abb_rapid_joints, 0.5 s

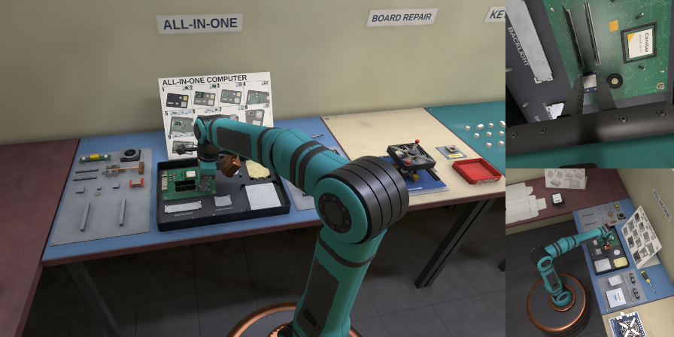R joints -30 -5 117 10 65 108, 508 298 26, -3 16 -99, 99 13 0, 21. Camera -293 213 786, 75 -8 -65, -7 -100 3
MoveAbsJ [-30.0,-4.8,116.8,9.6,64.8,108.5], vmax, fine, tool0;
g_MoveTo 20.6;

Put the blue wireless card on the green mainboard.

MoveAbsJ [-30.0,-4.9,116.4,9.5,65.3,108.6], vmax, fine, tool0;
g_MoveTo 35.6;
